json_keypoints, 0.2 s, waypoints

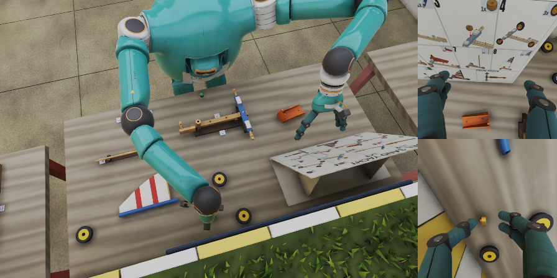R 675 -139 853, 1 0 -100, -94 33 0, 38, tips 0 -28 146, 12 27 147, -12 27 147. L 543 270 1006, 42 0 -91, 0 -100 0, 126, tips 0 75 145, 12 -74 147, -12 -74 147. Base. Camera 769 -159 1715, -38 10 -92, 26 96 0
{"right": {"points": [674.0, -139.0, 973.4, 701.8, -148.6, 853.5, 647.4, -129.4, 853.2], "thumb": [0.0, -27.5, 145.9], "index": [11.5, 27.0, 146.7], "middle": [-11.5, 27.4, 146.7]}, "left": {"points": [492.8, 270.2, 1115.0, 543.2, 196.7, 1006.5, 543.6, 342.8, 1006.0], "thumb": [0.0, 75.1, 145.4], "index": [11.5, -74.0, 146.6], "middle": [-11.5, -74.0, 146.6]}, "base": [0.0, 0.0, 0.000]}

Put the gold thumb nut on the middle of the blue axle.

{"right": {"points": [672.6, -144.5, 973.4, 694.5, -164.2, 853.5, 651.9, -125.2, 853.2], "thumb": [0.0, -27.7, 145.8], "index": [11.5, 27.6, 146.7], "middle": [-11.5, 27.2, 146.7]}, "left": {"points": [492.7, 270.4, 1114.8, 543.2, 196.9, 1006.2, 543.5, 343.0, 1005.8]}, "base": [0.0, -0.1, 0.000]}
